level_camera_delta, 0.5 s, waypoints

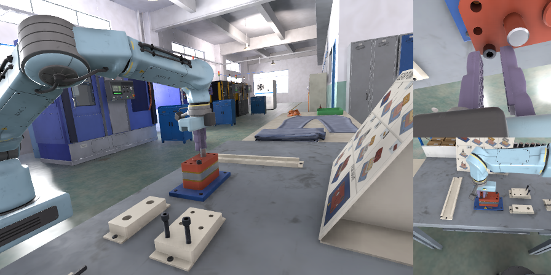R -24 134 624, 0 100 0, -51 0 -86, 17. Camera 237, -1 18 98, 100 8 0

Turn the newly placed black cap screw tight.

R492501501500385500500
